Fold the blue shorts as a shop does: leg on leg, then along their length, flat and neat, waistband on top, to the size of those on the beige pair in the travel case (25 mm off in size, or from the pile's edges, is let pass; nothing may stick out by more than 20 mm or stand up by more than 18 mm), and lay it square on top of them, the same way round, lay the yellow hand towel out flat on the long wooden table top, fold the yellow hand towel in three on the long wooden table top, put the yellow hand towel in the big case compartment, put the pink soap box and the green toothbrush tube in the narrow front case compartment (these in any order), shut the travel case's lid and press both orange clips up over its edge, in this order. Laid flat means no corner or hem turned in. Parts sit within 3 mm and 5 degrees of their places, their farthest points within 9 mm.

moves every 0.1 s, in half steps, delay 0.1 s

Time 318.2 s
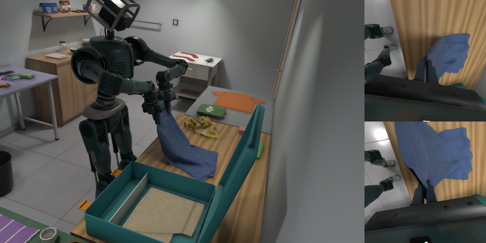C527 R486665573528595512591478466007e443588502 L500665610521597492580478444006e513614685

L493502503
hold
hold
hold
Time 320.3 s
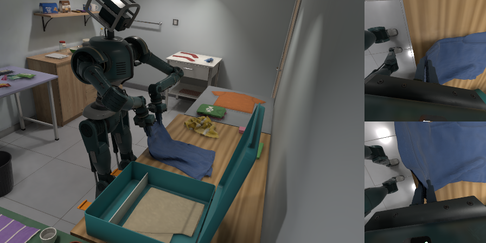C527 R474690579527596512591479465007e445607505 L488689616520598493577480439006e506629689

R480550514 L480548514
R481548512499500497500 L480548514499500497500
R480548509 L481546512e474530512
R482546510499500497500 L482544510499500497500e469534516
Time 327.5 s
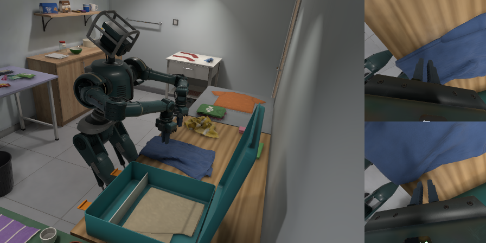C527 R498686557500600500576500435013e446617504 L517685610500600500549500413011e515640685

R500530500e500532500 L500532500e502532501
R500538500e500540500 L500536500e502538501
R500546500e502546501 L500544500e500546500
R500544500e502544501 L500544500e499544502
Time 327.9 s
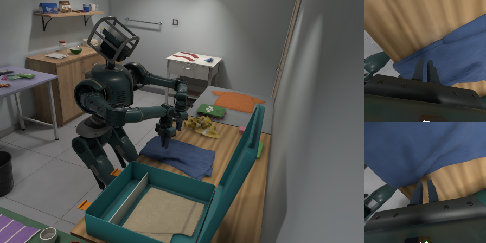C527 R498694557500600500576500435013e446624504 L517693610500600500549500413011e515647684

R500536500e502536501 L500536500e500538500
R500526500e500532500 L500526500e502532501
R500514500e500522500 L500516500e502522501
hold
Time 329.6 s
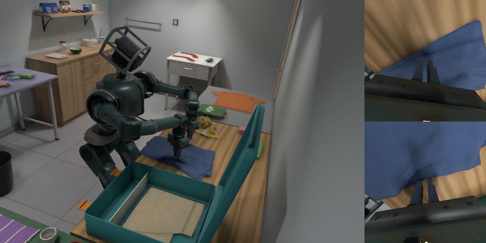C527 R515701549500600501576500435013e463634496 L534700602500600500549501413011e532656676

hold
hold
hold
R511498493500496500500 L511500493500496500500
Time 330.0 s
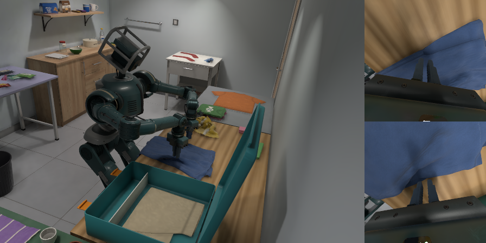C527 R514701550500600500576500435013e462634496 L533700602500600500549500413011e531656677

R524496484500494500503 L524500484500490500500
R537496474500490500500 L538500472500484500500
R547494470500486500497 L547500465500480500500
R551496466500484500500 L552500461500480500500
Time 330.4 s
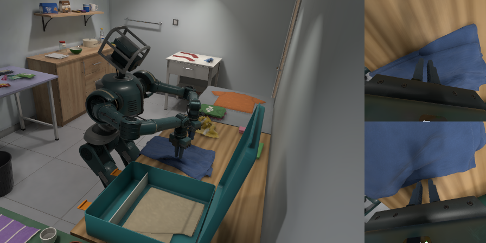C527 R518700547500600501579500439016e463634497 L538700599500600500555500416011e532656673

R550498467498484499500 L550500460498480499503
R549498469498484499500 L546500460498478499500
R548498471500484500500 L546500460498478499496
R548506471500484500500 L544504459500478500500
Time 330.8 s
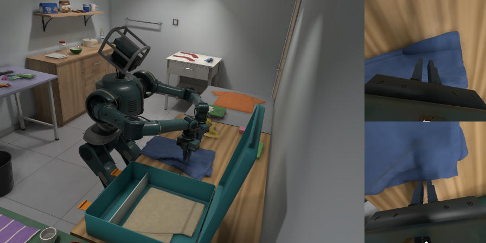C527 R529700540500600500586500448011e466635499 L548700591500600500567500426014e532655664

R547512473498484499500 L542510458501476498500
R546522474498484499500 L540520457501476498500
R545528476500486500500 L538526457498478499500
R535528481500488500500 L531526465498482499500
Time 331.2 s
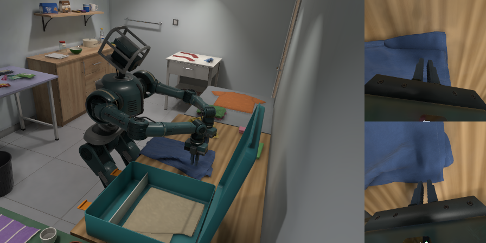C527 R539702534500600500591500459011e471637504 L557702582500600500578500438010e531654653

R524522487500492500500 L520520475500486500500
R513512494499496497500 L510510487
hold
hold
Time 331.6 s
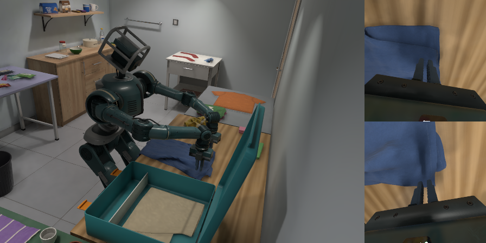C527 R544707531500600500594500465011e474640507 L561706577499600500584501446010e529654645

hold
hold
R510500504500500500503 L500504500
R524500507500500500496 L500506500
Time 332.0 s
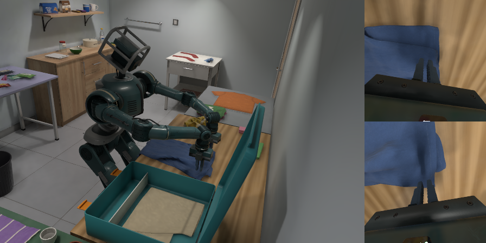C527 R544707531501600500594499465011e474640507 L561706577500600500584500446010e529655645

R536502515 L502510501
R543504517500500500491 L502512501
R545508518 L502516501
R541512518 L502516501
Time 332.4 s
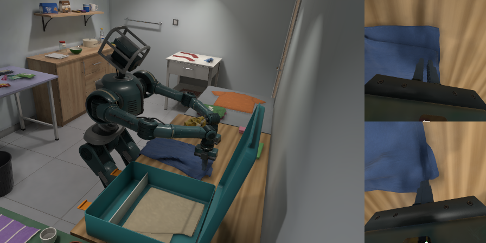C527 R552707534500600500594500465000e479642513 L562708577500600500584500446010e529655645

R535520516500500500500 L502518501
R529528513 L502518501
R523532509 L502516501
R513528506 L502512501
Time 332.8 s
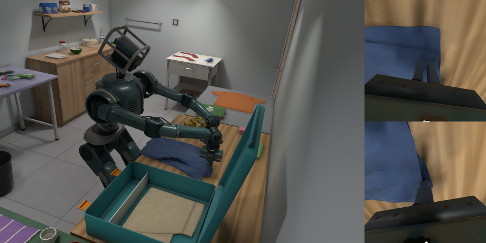C527 R559712537500600500594500465000e485645524 L562712577500600500584500446010e529657645

R506516501
R502506501
hold
hold
L500500500
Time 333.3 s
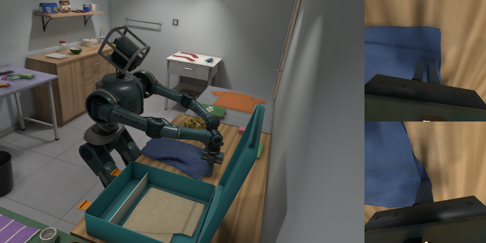C527 R560715538500600500594500465000e487647527 L562713577500600500584500446010e529658645

R500502500 L500502500
hold
L500504500
R500502500 L500504500
L500504500
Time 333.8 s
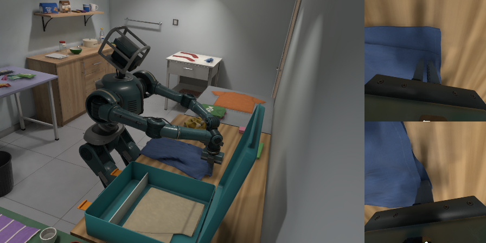C527 R560715538501600500594499465000e487647527 L562713577500600500584500446010e529658645

R499504497 L500504500
R498502492
R495502485 L500504500
R496502484
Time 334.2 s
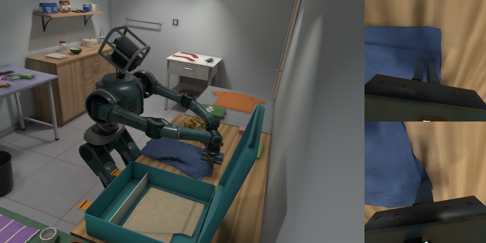C527 R560715536500600500594500465000e487648527 L562714577500600500584500446010e529658645

R496500484 L500504500
R496502484
R495502485
R495504485
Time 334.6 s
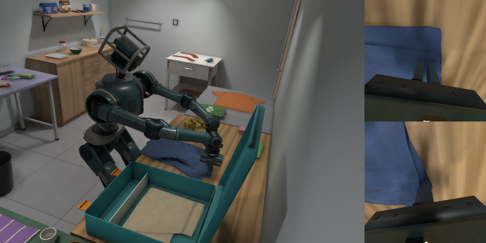C527 R559715533501600500594500465000e485648524 L562714577500600500584500446010e529658645

R496504484 L500502500
R496502484
R495500485 L500504500
R495502485
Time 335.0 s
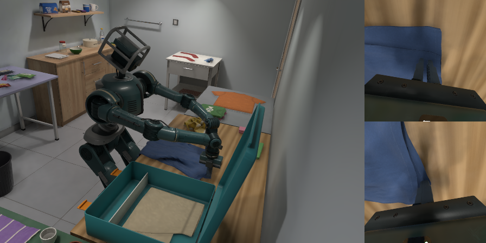C527 R558716530500600500594500465000e484648522 L562714577500600500584500446010e529658645

R495502485 L500502500
R495504485
R498504487
R500504493
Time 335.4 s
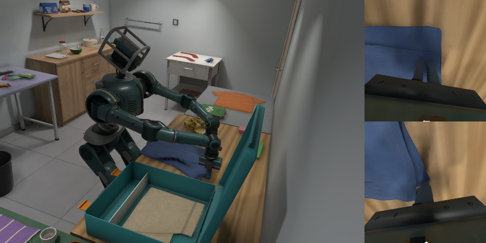C527 R557716527501600500594500465000e483648520 L562715577500600500584500446010e529658645

hold
hold
R498488499499500502500
R494474499
R484470500
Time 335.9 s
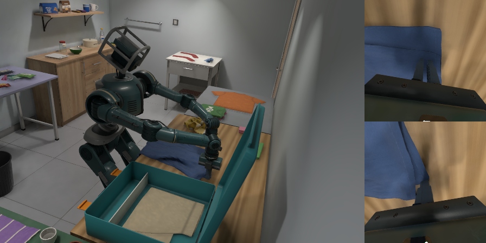C527 R557715526500600500594500465000e483648520 L562715577500600500584500446010e529659645

R472480499
R454488498
R440496499
R440502499
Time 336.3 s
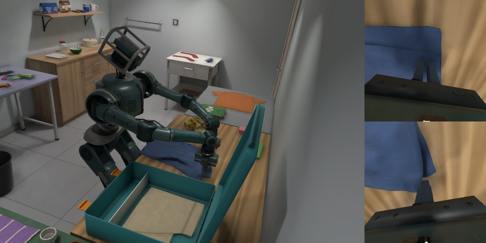C527 R549711526500600500594500465000e478644512 L562715577500600500584500446010e529658645

R452510501
R468520502
R483528501
R493520500
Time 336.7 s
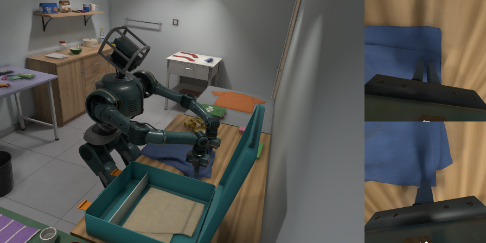C527 R540714527500600500594500465000e471643503 L562715577500600500584500446010e529658645

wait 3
R500502500
hold
R501502498
R501502498
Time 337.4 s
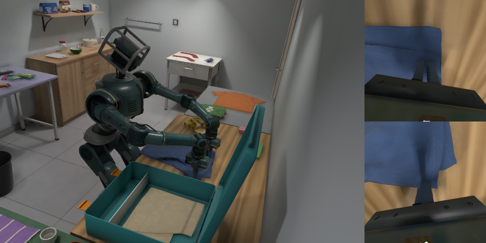C527 R540715527500600500594500465000e470645503 L562715577500600500584500446010e529658645

R500504500
R502504501 L500500500
R508502502 L501500505
R514502504 L504502512
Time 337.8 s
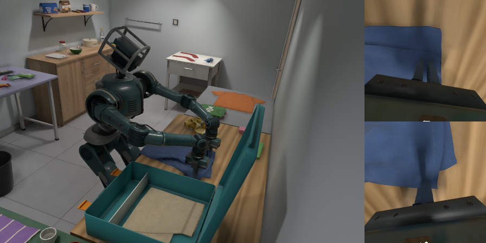C527 R540716527500600500594500465000e471645503 L562714577500600500584500446010e529658645

R516502505 L507502516
R517502503 L505502515
R518502504 L505502515
R518502504 L505502515
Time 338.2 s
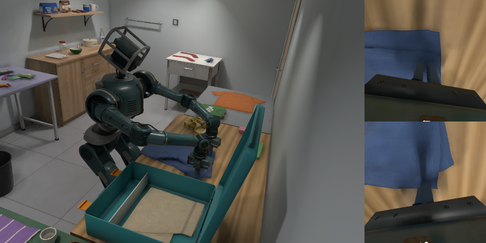C527 R542716527500600500594500465000e473645506 L563714580500600500584500446010e529659647

R518502504 L507502516
R517502503 L505502515
R517502503 L505502515
R518502504 L505502515
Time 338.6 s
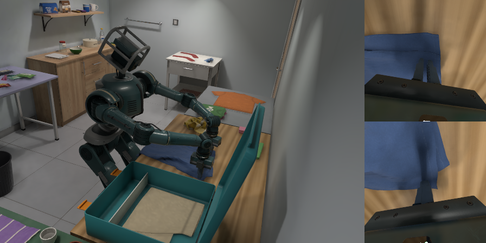C527 R546716528500600500594500465000e476646509 L564714583500600500584500446010e530659650

R518502504 L505502515
R518502504 L505502515
R517502503 L507502516
R517502503 L508502514
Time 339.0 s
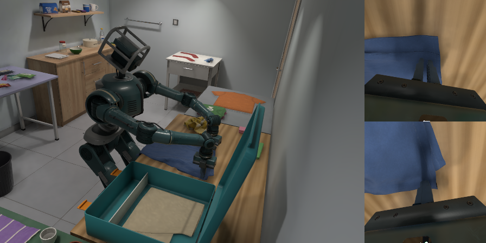C527 R550716529500600500594500465000e479647513 L565714586500600500584500446010e530659653

R517502503 L506502513
R517502503 L506502513
R511502502 L504502509
L501502505
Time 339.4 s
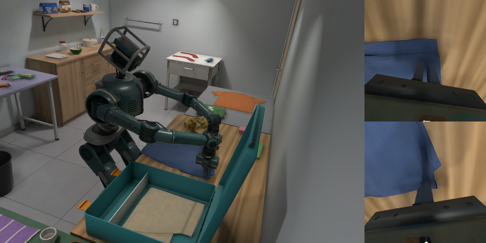C527 R553716529500600500594500465000e481647517 L566714588500600500584500446010e531659655

hold
hold
hold
R503488499
R506476501
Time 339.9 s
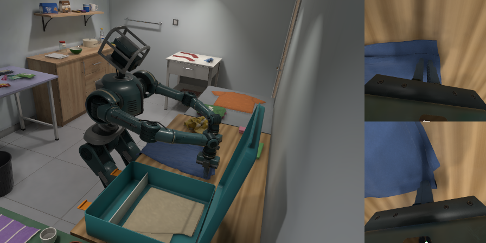C527 R554716530500600500594500465000e482647517 L566714589500600500584500446010e531659656

R515474507
R524484515
R537492527
R544498536
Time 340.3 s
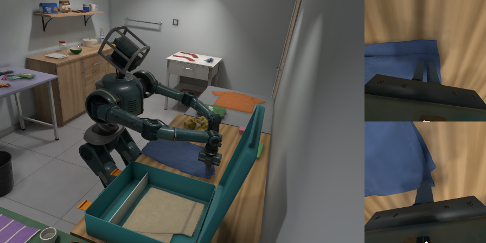C527 R557712531500600500594500465000e484646521 L566715589500600500584500446010e531659656

R541506537
R532512531
R520518521e523524627
R507514511e515520603
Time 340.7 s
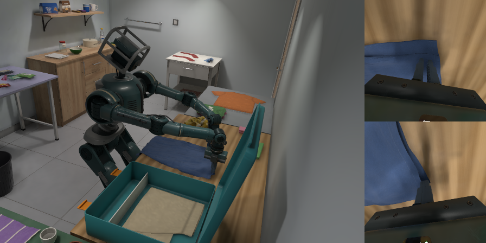C527 R565713538500600500594500465000e491648539 L566714589500600500584500446010e531659656

Re506512548
R501500494498500499500
hold
R501500498
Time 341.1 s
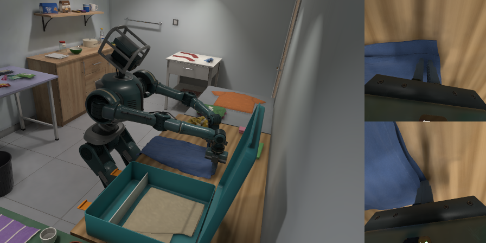C527 R566714539500600500594500465000e492651552 L566715589500600500584500446010e531659655

Re501498503
hold
hold
hold
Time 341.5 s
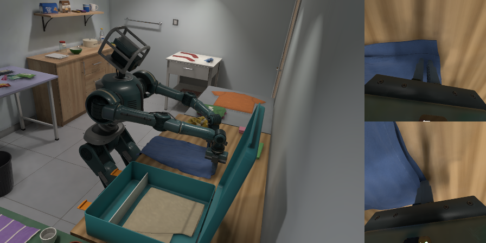C527 R566714539500600500594500465000e493651552 L566715589500600500584500446010e531659656

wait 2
R500502500
hold
R500504500
R499504497
R498504492
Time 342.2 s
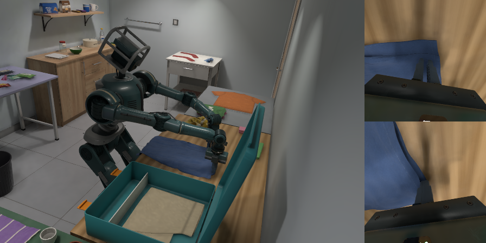C527 R566715539500600500594500465000e493651552 L566715589500600500584500446010e531659656

R497502486
R498502487
hold
R499502497
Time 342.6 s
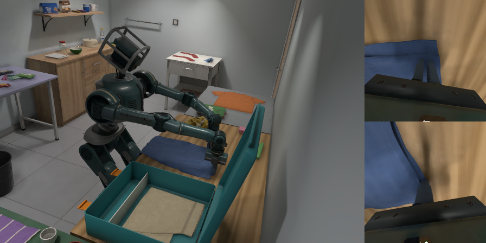C527 R566715537500600500594500465000e492651551 L566714589500600500584500446010e531659656

hold
hold
hold
R501494494e493490442 L500496500
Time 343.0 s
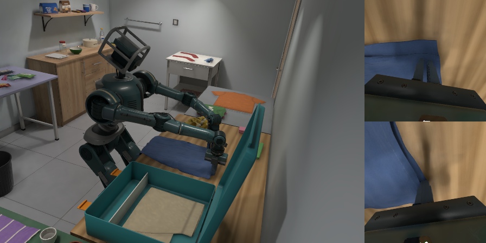C527 R565715537500600500594500465000e492651552 L566715589500600500584500446010e531659656

R496488491 L498490499
R489484487 L498488499
R489482491 L498484499
R491474488501500498500 L496478500499498497500
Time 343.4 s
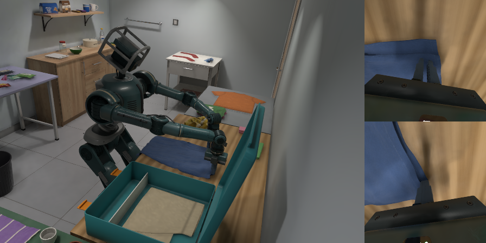C527 R564714535500600499594500465000e490648538 L566713589500600500584500446010e531658656

R488468485 L492472498
R483470494503500499500 L488478500
R477478511505500499500 L489490503
R463486526505500499500 L486498503
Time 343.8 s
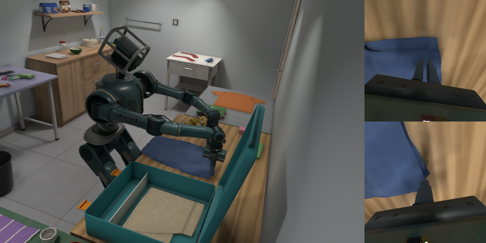C527 R562708533500600500594500465000e487644528 L564708589501600500585499447010e531657657

R449488537505500499500 L485498502
R436488548505500499500 L480496502
R429490555505500499500 L481498505
R420490561505500499500 L480498506
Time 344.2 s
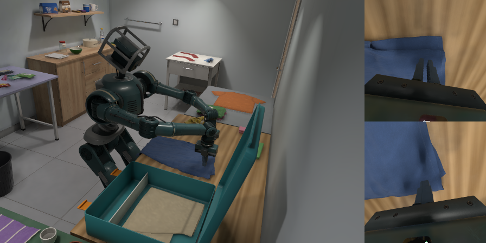C527 R550705542502600504594500465000e480641515 L561707590501600500585499447010e532657659

R414492567505500499500 L480498506
R410494571505500499500 L479498504
R410496574505498499500 L479500504
R411496577507498500500 L480500506
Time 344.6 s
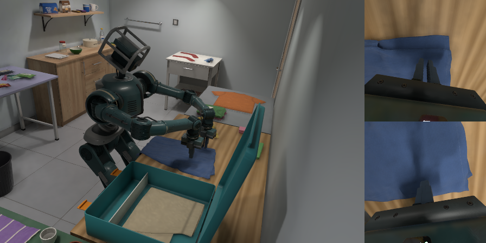C527 R532703556504600508594499465000e473638506 L556707591501600500585499447010e532657662

R415496574 L480500506
R421498571504500500500 L479500504
R429500569505500499500 L479500504
R440500567 L481500505
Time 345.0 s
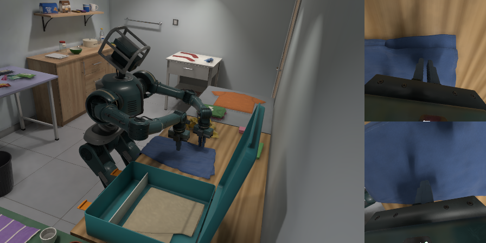C527 R515702571505599511594499465000e471637503 L552707592501600500585499447010e532658664

R448502566504500500510 L484500504
R457506574502500501507 L484502504
R461510579502500501508 L482504503
R467514585 L482506503
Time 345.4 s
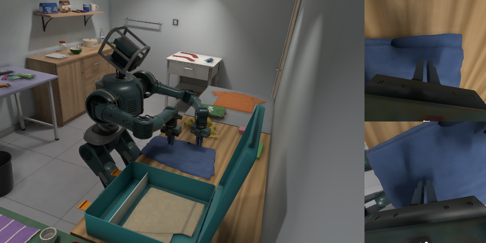C527 R505703586505599513594500465005e475638508 L548707593501600500585499447010e532659666

R471518583500500500503 L482506503
R476522577 L483506501
R478524566 L485508502
R481528550e523512542 L487514502499500502500
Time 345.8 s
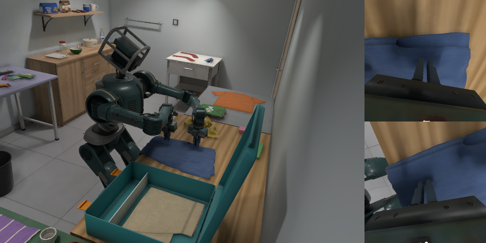C527 R499707602505599513594499465008e484640521 L545709593501600500585499447010e531660667

R486530534e515510533 L491520504
R493530519 L493524503
R495526509502500501505 L495522501
R498514503 L497512501
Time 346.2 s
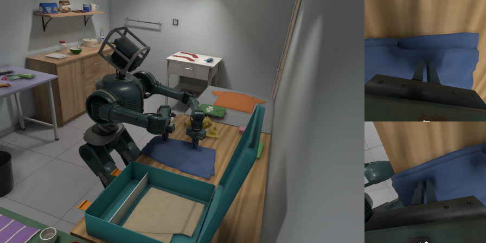C527 R496713609505599513594500465008e487643528 L543713594500600500585499447010e531662668

hold
R500500500500500500497
R500500500
hold
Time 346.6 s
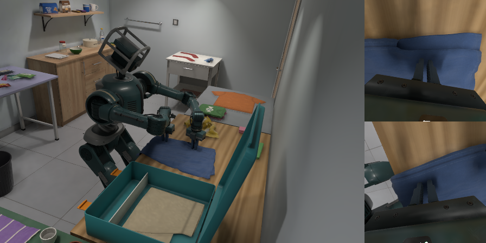C527 R496714609505599514594500465010e487644528 L543714594501600500585499447010e531663668

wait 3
R500502500 L500502500
hold
R500502500 L500504500
R500502500
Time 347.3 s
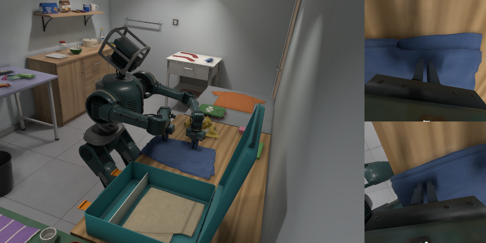C527 R496715609505599513594500465010e487644528 L543714594500600500585499447010e530663668

R499504502 L500504500
R501504503 L501504503
R501502505 L501504505
R502502508 L502502508
